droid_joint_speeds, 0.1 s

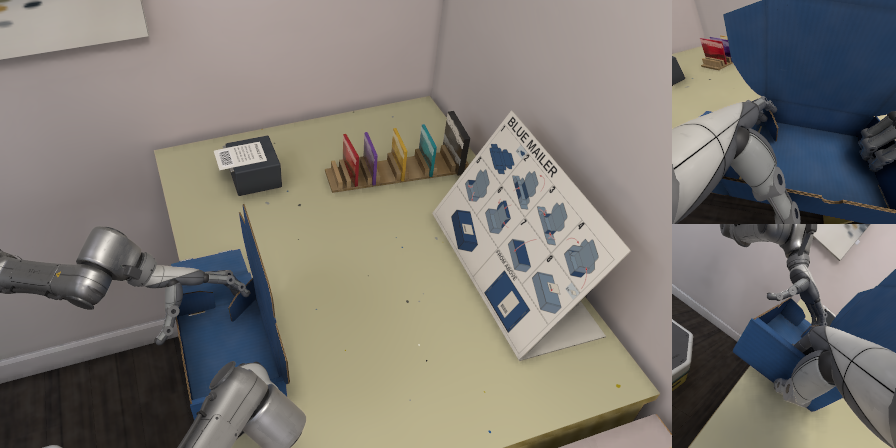R joints 42 44 -55 92 99 -54 -60, 579 -123 20, -1 17 -98, -6 98 17, 3, tips 18 44 132, 24 64 134, 6 63 133, -11 62 130. L joints 4 14 -36 114 -4 -63 81, 549 58 46, 18 -61 -77, -92 -38 8, 104, tips 6 39 115, 32 -144 110, 4 -141 113, -11 -143 109. Torso joints 797. Base. Camera 534 -736 1074, 23 67 -71, 95 -32 1

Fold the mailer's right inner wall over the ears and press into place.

[0.00, 0.00, 0.00, 0.00, 0.00, 0.00, 0.00, 1.00, 0.000, -0.010, 0.000, 0.000, 0.000, 0.000, 0.000, 0.000, 0.000, 0.000, 0.000, 0.000, 0.00, 0.03, 0.02, 0.08, 0.03, -0.06, -0.01, 0.00, 0.000, 0.000, 0.000, 0.000, 0.000, 0.000, 0.000, 0.000, 0.000, 0.000, 0.000, 0.000, 0.000, 0.000, 0.000, 0.00]
